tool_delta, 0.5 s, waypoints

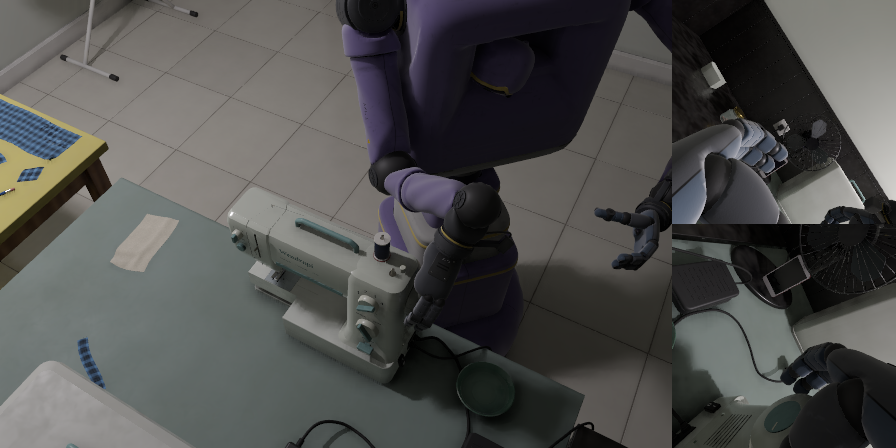R 120 916 574, -26 93 25, -40 13 -91, 83, tips 17 -11 104, 26 92 107, 7 92 107. L 454 883 672, -98 -17 -12, -11 -9 99, 83, tips 17 11 104, 26 -92 107, 7 -92 107. Camera 1897, -3 78 63, 100 4 0

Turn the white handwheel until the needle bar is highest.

R500500500500500500493t500507501i500493500m500493500 L500500500
